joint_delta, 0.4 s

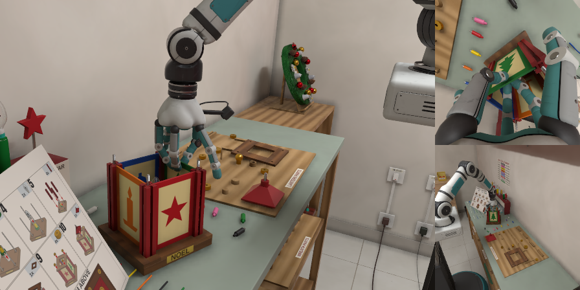R joints -34 49 89 1 41 -34, 553 339 173, 0 2 -100, 39 92 2, 7, tips 0 -10 145, 90 -29 144, 8 10 146, -8 10 146, -98 -32 141. Torso joints 830. Base. Camera 154 1086 526, 36 -87 -34, -91 -40 6

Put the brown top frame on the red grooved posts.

R500463509499528501512t500492501i519494488m503504500r497504500l486495489 B500500500
